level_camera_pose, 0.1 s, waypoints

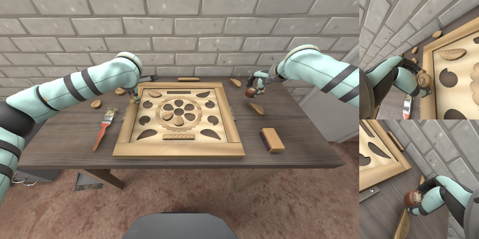R 312 364 441, 0 100 0, -17 0 99, 38, tips 13 12 105, 18 63 105, 4 62 106. L -189 372 409, -1 100 0, 55 0 -83, 43, tips 13 -9 104, 18 -66 105, 3 -64 105. Base. Head 0 40. Camera 451, 0 79 61, 100 0 0
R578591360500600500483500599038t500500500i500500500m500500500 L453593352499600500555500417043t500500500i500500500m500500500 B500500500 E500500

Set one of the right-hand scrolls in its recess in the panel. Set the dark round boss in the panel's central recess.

R578591357500600500483500598024t501514498i500491498m500496499 L463597356500600500550500413030t501485498i500510499m500505499 B501500500 E501500
